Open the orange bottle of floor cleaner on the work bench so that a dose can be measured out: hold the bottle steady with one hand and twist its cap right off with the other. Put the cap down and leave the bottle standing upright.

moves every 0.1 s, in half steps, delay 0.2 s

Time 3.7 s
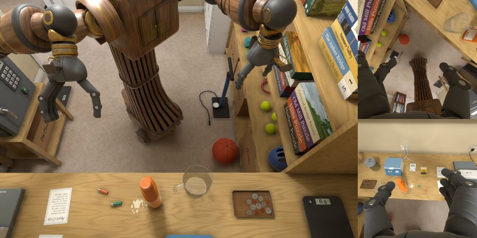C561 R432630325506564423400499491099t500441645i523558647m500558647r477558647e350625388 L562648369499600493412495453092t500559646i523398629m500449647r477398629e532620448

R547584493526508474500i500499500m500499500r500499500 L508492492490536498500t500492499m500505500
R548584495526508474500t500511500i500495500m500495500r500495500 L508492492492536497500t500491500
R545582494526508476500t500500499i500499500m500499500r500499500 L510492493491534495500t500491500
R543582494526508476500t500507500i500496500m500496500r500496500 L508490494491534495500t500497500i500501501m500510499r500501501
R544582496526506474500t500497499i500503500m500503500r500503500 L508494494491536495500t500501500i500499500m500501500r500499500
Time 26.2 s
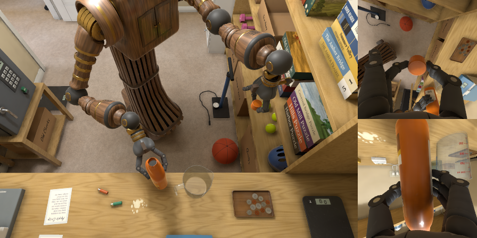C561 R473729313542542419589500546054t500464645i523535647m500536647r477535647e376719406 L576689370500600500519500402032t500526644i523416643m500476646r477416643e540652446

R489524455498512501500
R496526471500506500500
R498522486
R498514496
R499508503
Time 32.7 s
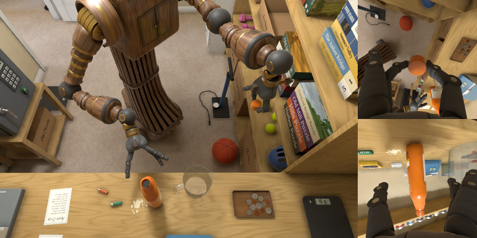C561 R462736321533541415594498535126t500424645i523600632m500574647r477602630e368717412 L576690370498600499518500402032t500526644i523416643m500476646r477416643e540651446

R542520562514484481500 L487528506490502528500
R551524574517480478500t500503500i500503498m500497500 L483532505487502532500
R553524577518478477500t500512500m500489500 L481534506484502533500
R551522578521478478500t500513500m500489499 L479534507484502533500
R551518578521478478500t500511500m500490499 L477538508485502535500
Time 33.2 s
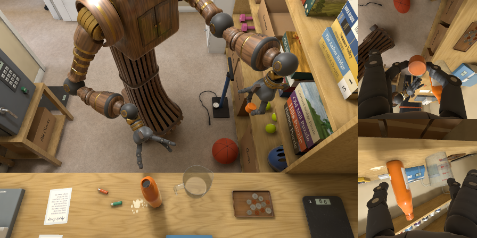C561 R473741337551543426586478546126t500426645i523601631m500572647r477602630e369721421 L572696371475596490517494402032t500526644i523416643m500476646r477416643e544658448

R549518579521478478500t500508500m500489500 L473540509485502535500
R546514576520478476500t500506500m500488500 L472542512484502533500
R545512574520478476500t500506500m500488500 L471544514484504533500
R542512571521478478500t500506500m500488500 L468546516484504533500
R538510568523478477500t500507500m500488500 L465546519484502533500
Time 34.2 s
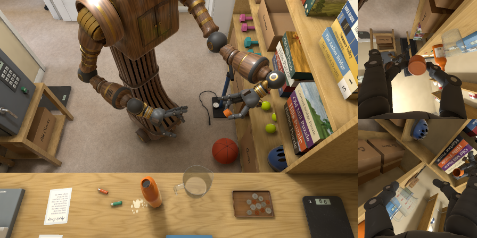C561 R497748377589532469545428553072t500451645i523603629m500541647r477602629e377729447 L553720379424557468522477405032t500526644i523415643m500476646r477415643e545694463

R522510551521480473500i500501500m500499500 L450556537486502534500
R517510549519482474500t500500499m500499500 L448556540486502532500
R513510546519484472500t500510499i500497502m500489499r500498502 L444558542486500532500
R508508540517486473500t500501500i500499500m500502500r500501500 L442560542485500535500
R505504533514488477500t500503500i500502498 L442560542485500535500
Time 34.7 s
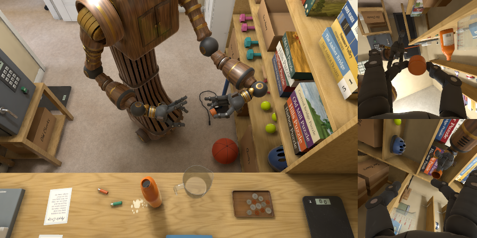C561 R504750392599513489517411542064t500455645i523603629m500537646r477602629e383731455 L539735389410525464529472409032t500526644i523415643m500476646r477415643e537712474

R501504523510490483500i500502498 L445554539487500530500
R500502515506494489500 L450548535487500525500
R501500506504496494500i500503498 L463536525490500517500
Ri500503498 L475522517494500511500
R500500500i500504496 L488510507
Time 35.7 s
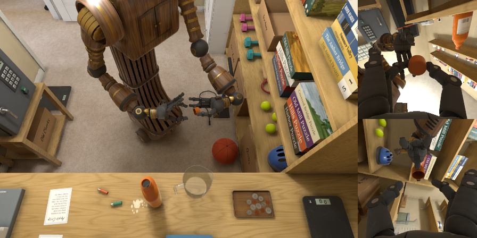C561 R505752399600497499497406533062t500459645i523599632m500539646r477602630e387732457 L522751400408491462539469413032t500526644i523415643m500476646r477415643e526724485

hold
Ri500504496 L500500500
hold
hold
R507498501t500502500i500504497m500498500
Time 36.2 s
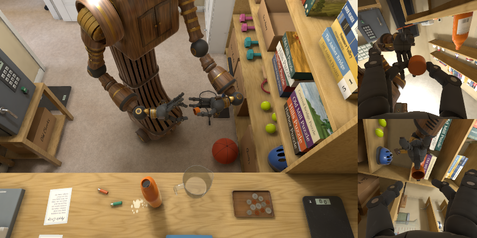C561 R505752399600497499497406533062t500459645i523599632m500539646r477602630e387732457 L522751400408491462539469413032t500526644i523415643m500476646r477415643e526724485

R519498503m500496500r500501499 L500500500
R532498504t500508499i500501499m500488498r500499501
R542498502502500499500t500502500i500501499m500497500r500501499
R544496501t500509499i500498501m500489498r500499500
R538496501t500500501i500501499m500504501r500502498
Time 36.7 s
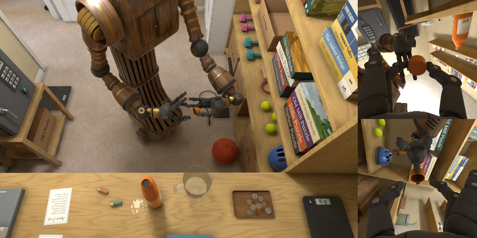C561 R510751400600496499497406533051t500463644i523601630m500532646r477601631e391733459 L522751400408491462539469413032t500526644i523415643m500476646r477415643e526724484

R526498500r500503497
R513500501i500502498r500503498
R506500499t500499500r500504496
Rr500503497
R500498500r500502498
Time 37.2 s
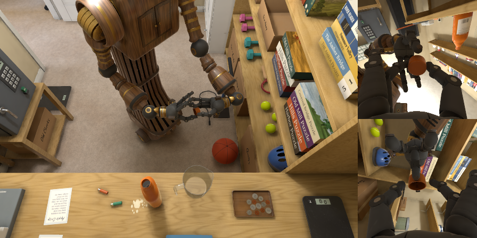C561 R518751400600496499497405532053t500464645i523602629m500534646r477600631e400735460 L522751400408491462539469413032t500526644i523415643m500476646r477415643e526724484

Rt500504500m500496500
Rt500505500m500495500
Rt500505500m500495500
Rt500505500m500495500
Rt500505500m500495500
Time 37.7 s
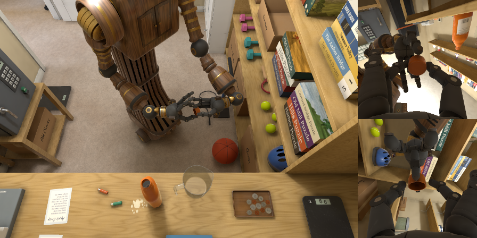C561 R518751400600496499497405532047t500467645i523602629m500532647r477603629e401735460 L522751400408491462539469413032t500526644i523415643m500476646r477415643e526724484

Rt500506500m500495500
Rt500506500m500495500
Rt500501500m500495500
Rt500506498i500499501m500491497r500498502
Rt500513496i500497503m500481494r500494505
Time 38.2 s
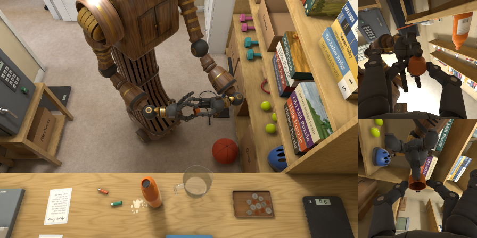C561 R518751400600496499497405532036t500472646i523602629m500526647r477603629e401735460 L522751400408491462539469413032t500526644i523415643m500476646r477415643e526724484

Rt500519494i500494505m500474490
Rt500518494i500494505r500494505
Rt500519494i500494505m500474490r500494505
Rt500518494i500494505r500493505 L500500500501500502500
Ri500493505r500493505
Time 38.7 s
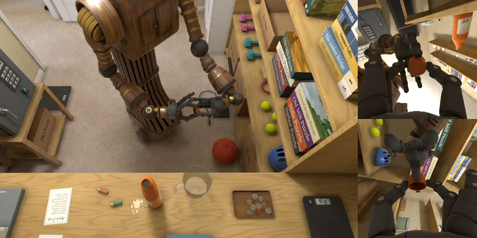C561 R518751400600496499497405532033t500473645i523597634m500524646r477596634e401735460 L522751400408491462539469413032t500526644i523415643m500476646r477415643e526724484

Ri500493504r500493504
Ri500493504r500493504 Lt500483494i500497498m500525490r500497498
Ri500493504r500494503 Lt500494499i500499499m500509498r500499499
Ri500493504r500494503 Lt500501500i500499500m500499500r500499500
Ri500493504r500495503 Lt500502500m500498500
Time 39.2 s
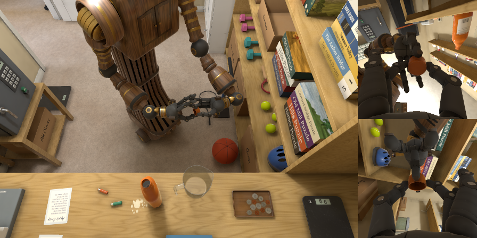C561 R518751400600496499497405532033t500473645i523587640m500524646r477586641e401735460 L522751400408490462539469413032t500526644i523415643m500475646r477415643e527723484

Rr500495502 Lt500503500i500498499m500498500r500498499
Lt500504500m500497500
Lt500510500i500491494m500491500r500491494
L500498500i500489492m500492500r500489492
Li500491494r500491494
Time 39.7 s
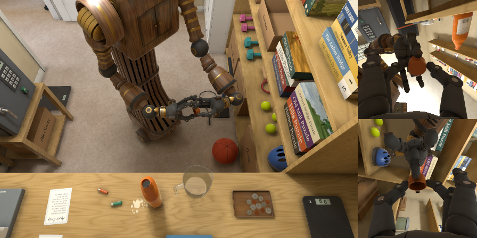C561 R518751400600496499497405532033t500474645i523579645m500524646r477578645e401735460 L522751400408490462539470413041t500530645i523414642m500471646r477414642e527723484

Lt500503500i500490492r500490492
R498500501 Lt500504500m500496500
R491500499 Lt500512500m500488500
R484500498 Lt500512500i500496497m500488500r500496497
R475498491499500503500
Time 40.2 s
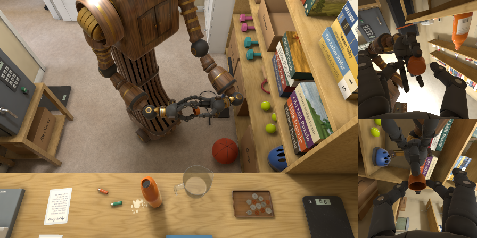C561 R518751400600496499497405532033t500474645i523579645m500524646r477578645e400735460 L522751400408490462539470413058t500538645i523400632m500463646r477400632e527723484

R464498483498500505500
R454500470496498511500 Li500498498r500498498
R450502454493498518500
R450500434490500528500
R452500423488500533500
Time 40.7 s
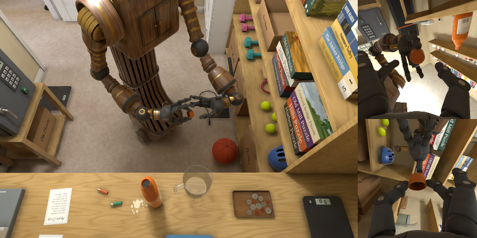C561 R508751394600503500503406534033t500474645i523579645m500524646r477578645e391734454 L522751400408490462539469413079t500549645i523399631m500452646r477399631e527723484

R451498417486500534500
R448498414486500534500
R444498411486500534500
R444498411487500536500
R443498413487502536500
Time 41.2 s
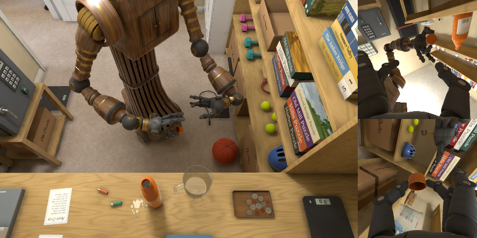C561 R494752372594534498531416545033t500474645i523579645m500524646r477578645e372725428 L522751400408490462539470413079t500549645i523399631m500452646r477399631e527723484

R443498413486502534500
R441498414486502534500
R442498416485502537500
R441496419485502537500
R441496419485502535500
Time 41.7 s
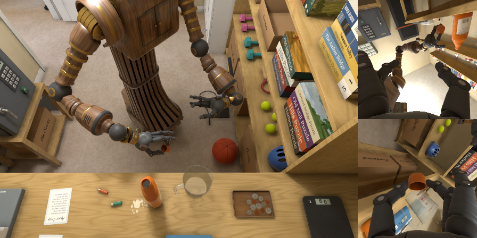C561 R478752348578562492556437554033t500474645i523579645m500524646r477578645e363707403 L522751400408490462539470413079t500549645i523399631m500452646r477399631e527723484

R442494421485502535500
R442492425485504535500
R441490429485504535500
R444490430485504535500
R446490436486504534500
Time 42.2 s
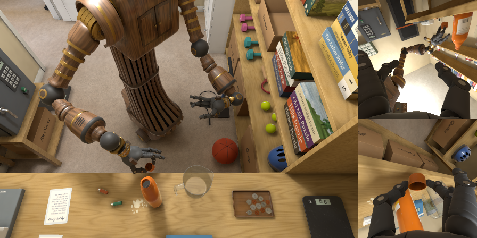C561 R461751326553582480573468560033t500474645i523579645m500524646r477578645e362696390 L522751400408490462539470413079t500549645i523399631m500452646r477399631e527723484

R453494446487502532500
R465506459490502526500
R475518472493502518500
R487528484496502511500
R493532494498502505500
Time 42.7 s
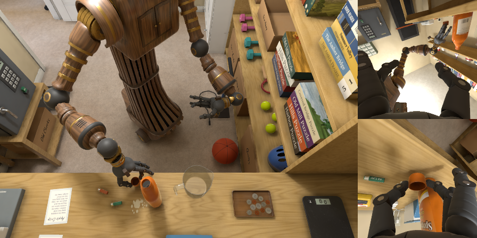C561 R448751310528591469580496560033t500474645i523579645m500524646r477578645e368698386 L522751400408490462539470413079t500549645i523399631m500452646r477399631e527723484

R497526499
R500518500
R501508502
R501502502
hold
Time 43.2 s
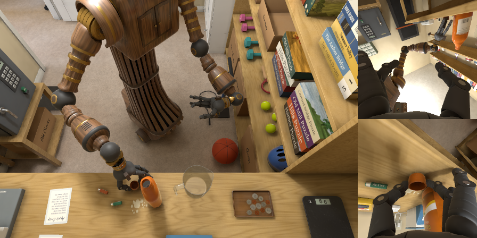C561 R447758309525591467580500560033t500474645i523579645m500524646r477578645e372704388 L522751400408490462539470413079t500549645i523399631m500452646r477399631e527723484

hold
hold
R500502500
R500506500
R500510500
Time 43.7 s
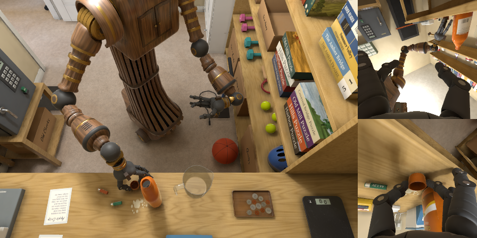C561 R447758309525591467580500560033t500474645i523579645m500524646r477578645e372704389 L522751400408490462539470413079t500549645i523399631m500452646r477399631e527723484

R500510500
R500498500
hold
hold
R498500501
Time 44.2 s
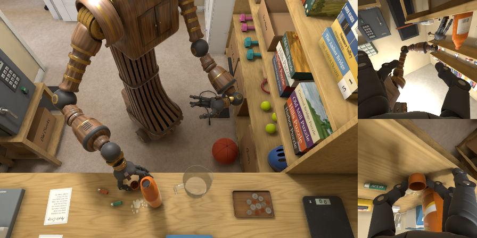C561 R447758309525591467580500560033t500474645i523579645m500524646r477578645e373705389 L522751400408490462539469413079t500549645i523399631m500452646r477399631e527723484

hold
hold
Rt500513496m500480493
Rt500505499m500493498
Rt500499500m500501500
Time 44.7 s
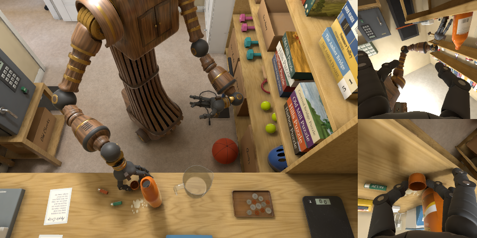C561 R447759309525591467580500560033t500474645i523579645m500524646r477578645e372704389 L522751400408490462539470413079t500549645i523399631m500452646r477399631e527723484

Rt500498500m500502500
Rt500497500m500502500
Rt500496500m500503500
Rt500492500i500511494m500508500r500511494
Ri500514491r500514492
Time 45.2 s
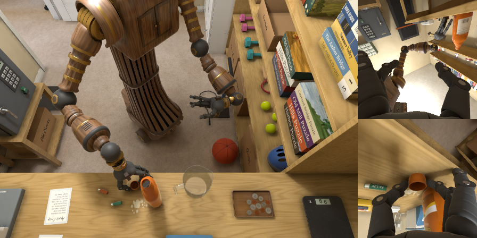C561 R447759309525591467580500560039t500471645i523579645m500527646r477578645e372704389 L522751400408490462539470413079t500549645i523399631m500452646r477399631e527723484

Ri500517488r500517490
Ri500513491r500514491
Rr500510492
R499492503i500506496r500506495
R496484506t500496500m500504500
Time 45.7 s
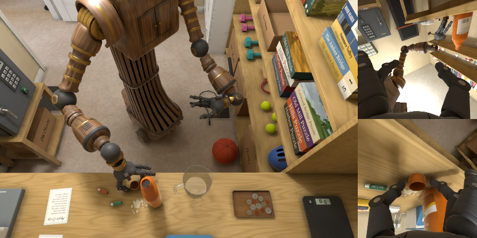C561 R447759309525591467580500560053t500464645i523599632m500535646r477598633e372704389 L522751400408490462539470413079t500549645i523399631m500452646r477399631e527723484

R494474511t500487500m500513500r500504496
R497462519t500480500i500502498m500520500
R503450527
R509444535r500504496
R514446538i500503497r500504496
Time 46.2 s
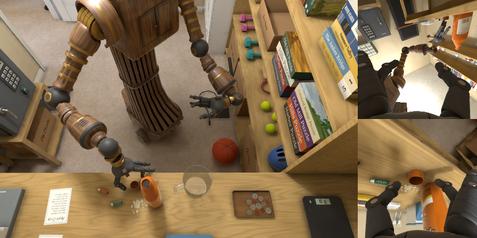C561 R446752312525591467580500560081t500451645i523601631m500549647r477600632e368699387 L522751400408490462539470413079t500549645i523399631m500452646r477399631e527723484

R519452535
R518466527
R512478519
R506488508
hold
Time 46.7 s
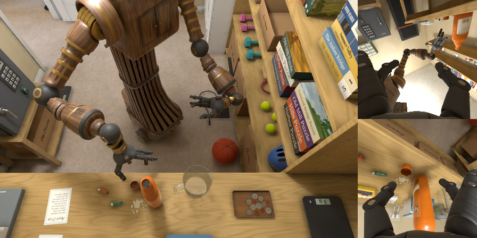C561 R450740320524591467580500560094t500444645i523601631m500555646r477600632e363689384 L522751400408490462539470413079t500549645i523399631m500452646r477399631e527723484

hold
hold
hold
hold
hold
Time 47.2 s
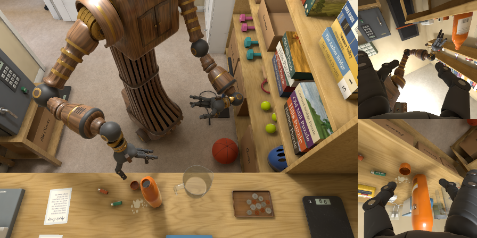C561 R451739321525591467580500560094t500443645i523601631m500555646r477600632e363688384 L522751400408490462539470413079t500549645i523399631m500452646r477399631e527723484

hold
hold
hold
hold
hold
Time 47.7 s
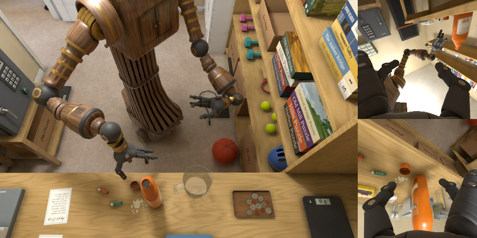C561 R451739321525591467580500560094t500443645i523601631m500555646r477600632e363688384 L522751400408490462539470413079t500549645i523399631m500452646r477399631e527723484

hold
hold
hold
hold
hold
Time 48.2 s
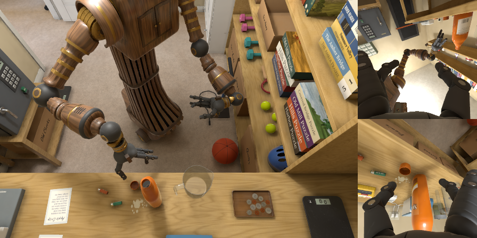C561 R451739321525591467580500560094t500443645i523601631m500555646r477600632e363688384 L522751400408490462539470413079t500549645i523399631m500452646r477399631e527723484

done
